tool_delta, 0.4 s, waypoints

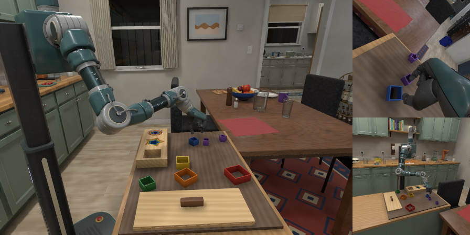R 97 404 921, -1 100 1, 97 0 25, 20, tips 15 23 124, 15 71 126, 6 43 74, -10 40 65, -22 39 58. Base. Camera 492, -1 34 94, 100 2 0

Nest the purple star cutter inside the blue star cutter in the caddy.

R494638514499498555501t500500500i500499500m500500500r500500501l500500502 B500500500
